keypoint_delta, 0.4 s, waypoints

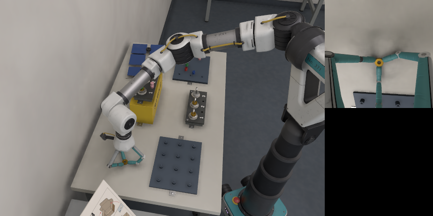R -140 1084 658, -5 100 -6, 64 7 77, 21, tips 0 -16 168, 15 9 167, -15 9 167. Base. Camera 1063, 1 74 67, 100 -2 0

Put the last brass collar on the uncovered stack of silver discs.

R500499500510502513488500488t500506495i492495495m508495495
